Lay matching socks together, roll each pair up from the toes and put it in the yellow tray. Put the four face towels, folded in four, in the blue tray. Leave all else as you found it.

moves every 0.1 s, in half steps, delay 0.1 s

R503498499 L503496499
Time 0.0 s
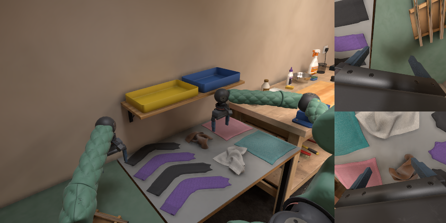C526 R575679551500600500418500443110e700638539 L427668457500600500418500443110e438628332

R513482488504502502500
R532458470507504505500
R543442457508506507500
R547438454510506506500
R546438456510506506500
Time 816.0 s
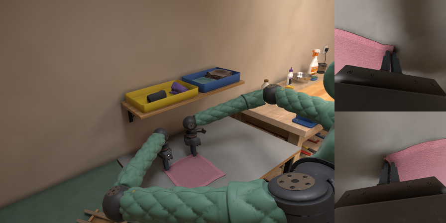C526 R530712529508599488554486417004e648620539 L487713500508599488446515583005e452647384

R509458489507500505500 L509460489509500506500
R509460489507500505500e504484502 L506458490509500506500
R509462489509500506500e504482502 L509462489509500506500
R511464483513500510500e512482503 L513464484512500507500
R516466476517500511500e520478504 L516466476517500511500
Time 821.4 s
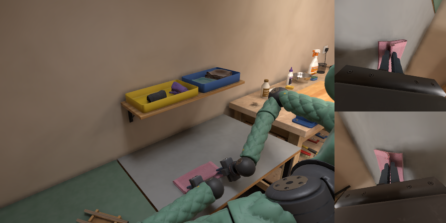C526 R558709486458565564535576446008e656626539 L515709457459564565465423554015e447660337

R500494504502500501505 L499492502500500500505
R501494503 L501492503
R499494502499500502513 L501494503500500500513
R499494502 L500494504
R501492503 L499492502
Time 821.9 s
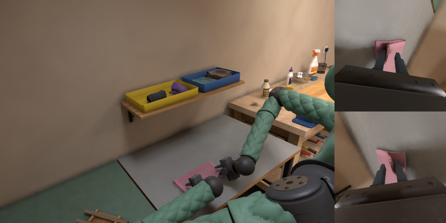C526 R558708487458564564535577446026e657626540 L515708458459564564465423554027e447659337

hold
hold
hold
hold
R511498505e510494502 L494498493
R522498509499500497500e518486503 L486498486498500499500
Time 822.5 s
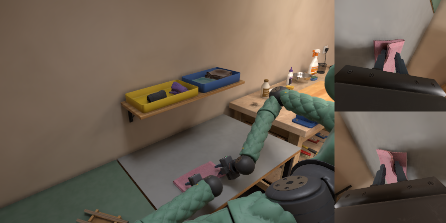C526 R558707487458564564535577446026e657625540 L514707458459564565465423554027e447659337

R529498509497500497500 L484498481496500498500
R529498509496500498500 L482498480
R528498511496500498500 L482498480496500498500
R528498511496500498503 L484498481497500497500
R526498511 L482498482
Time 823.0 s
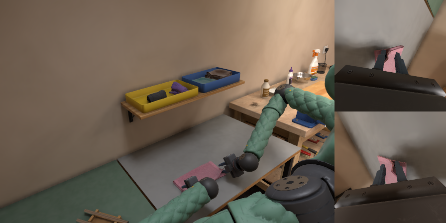C526 R564707490459567562536574444026e665623541 L509708453460567563464425556027e445655330

R526496511497500497504 L482496482494500498504
R519486516487500490500e533464503 L484484491486500492500
R515472521476500484503 L486470503476500484507
R510464523471500482500 L487464510471500482500
R511464522469500481503 L488464508471500482503
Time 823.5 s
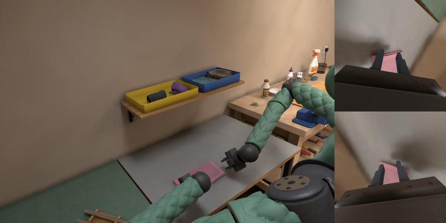C526 R569704495465577554542564436033e675616541 L504704451466577554458436564034e443648326

R511462522471500482500 L488462508471500482500e487460531
R510464519473500482500 L489464506473500482500e489462532
R506476513483500489500 L496474505483500489500
R503490503 L500488500493500495500
hold
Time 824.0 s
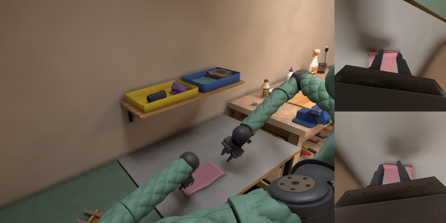C526 R571697499476590536549543424036e684603541 L502697453477590536451457576037e441639331

hold
R516494509492512499500 L518498509496486494500
R529492518486524497503 L532498522492472488500
R535492525482530497500 L542498530491466485500
R536492523482528497500 L541496527491466485503
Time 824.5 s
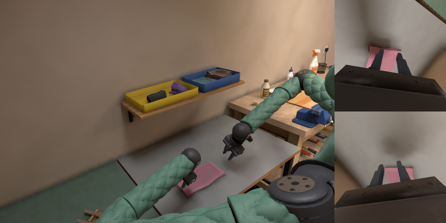C526 R574696502482593532541537417036e688603540 L505697456478593530439463570037e441640338

R534490522484528498500e533494494 L540496525491468485500
R533490520484528496500e528496494 L538496524491468485500
R533490520483530495500e533502494 L538496524491468485500
R531490519483528495503e535504495 L540498525491468485500
R532488522484528498500e533500492 L539496527491468485500
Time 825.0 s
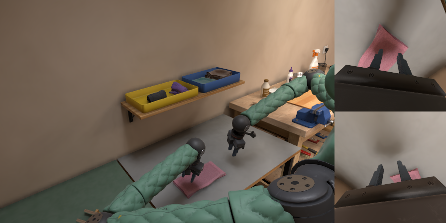C526 R583694508492598520518521404042e699603539 L515697463484597516416478550040e444647356

R532490522484528498500e533502492 L540496525491466485503
R533490520484528496500 L540496525491466485500
R529490518484528496503 L540496525491468485500
R531490519483530495500 L540498525492468484500
R529490518484530498500 L539496527493468486500
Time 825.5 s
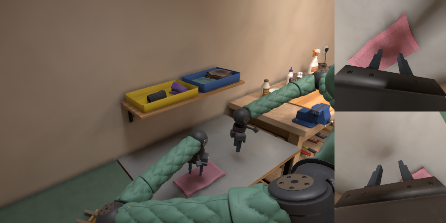C526 R591692514498600506492506400045e710603536 L526696470495600504403494524043e449653370

R523490518489532500500 L540504529494468493500e524522553
R518492514494532500500 L543510533497470501500e527520561
R516492513496534500500 L547514534498468504500
R516492513497536501503 L545514533500468504500
R516494513499536502500e513500494 L543516533500470506500
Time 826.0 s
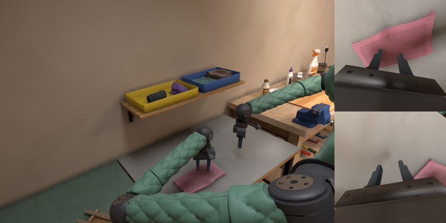C526 R597690519499600498463498407045e719604533 L537699479497600499400497494043e456659384

R516494513499534502500 L543516533500470506500e532506560
R516492515497536501500 L544516535500468506500e529490566
R516492513497536501500 L542512534500470504500e523472565
R516494513497534501500 L545512533500470504500e530484564
R514492512497534503503 L542512534500468504500e539506559
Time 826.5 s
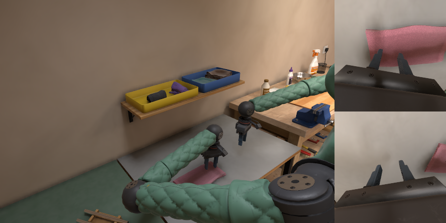C526 R601689523496600497435495424048e725604531 L549704489492600497406492467043e464658400

R514492514497536503500 L543514533498470504500e541508558
R514492512497534501500 L541514532498472504500e534484559
R508494507500520500500 L527506519500482504500e521478543
R504496502 Le510490519
hold
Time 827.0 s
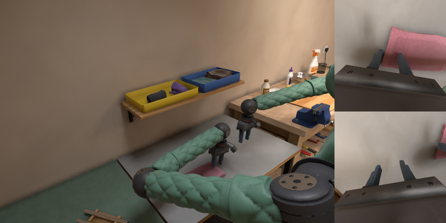C526 R605689526494600496418493443051e730604528 L558707496489599494416487447043e471656414

R500496496500500500500
hold
L501498498
hold
R499496497
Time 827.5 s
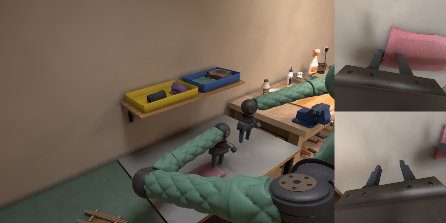C526 R605689526494600496418493443051e731604528 L558707496490599494416488447043e471655414

hold
hold
hold
R498496495
L497498497
R497496497 L495498496
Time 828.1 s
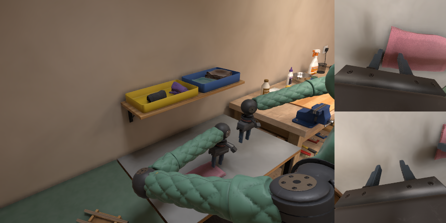C526 R605688526494600496418493443051e731604528 L558707496490599494416488447043e471655414

L498496495
hold
hold
L501506498
L499514497501498498500
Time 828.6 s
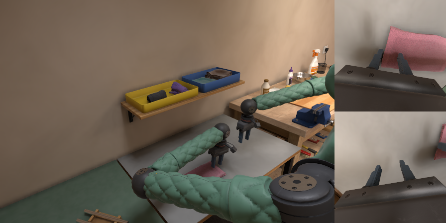C526 R604688526494600496418493443051e730604528 L558707496490599494416488447043e471655413

L499518497
L498516499
L501516498
L501514498502500501497
L499508497
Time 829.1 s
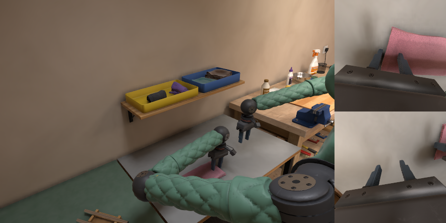C526 R604688526494600496418493443051e730604528 L558712496490599494417489446043e471658412

L498502495499500502500
L496500494497500501495
L496500494497500501500
L496500494499500502496
L496500494498500504500
